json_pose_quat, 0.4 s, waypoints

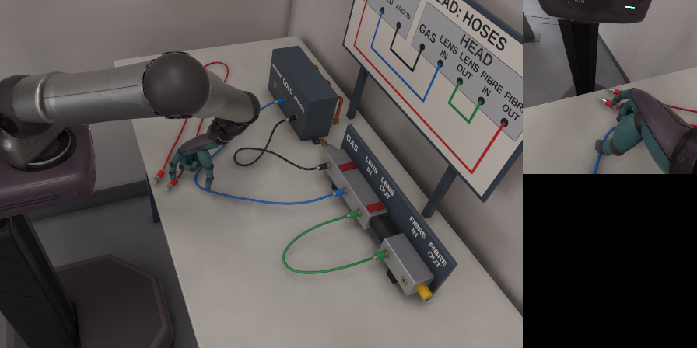R 364 -28 29, -17 -37 -91, -75 65 -12, 52, tips 15 4 124, 17 99 123, 6 44 74, -10 40 66, -21 39 59. Base. Camera 190 -749 874, 31 60 -74, 93 -36 9
{"arm": {"position": [0.364, -0.028, 0.029], "rotation": [0.155, 0.392, -0.896, 0.137], "gripper": 0.052, "thumb": [0.015, 0.004, 0.124], "index": [0.017, 0.099, 0.123], "middle": [0.006, 0.044, 0.074], "ring": [-0.010, 0.040, 0.066], "little": [-0.021, 0.039, 0.059]}, "base": [0.000, 0.000, 0.000]}

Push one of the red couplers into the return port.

{"arm": {"position": [0.368, -0.032, 0.022], "rotation": [0.148, 0.389, -0.896, 0.153], "gripper": 0.039, "thumb": [0.015, 0.004, 0.123], "index": [0.014, 0.073, 0.124]}, "base": [0.000, 0.000, -0.001]}
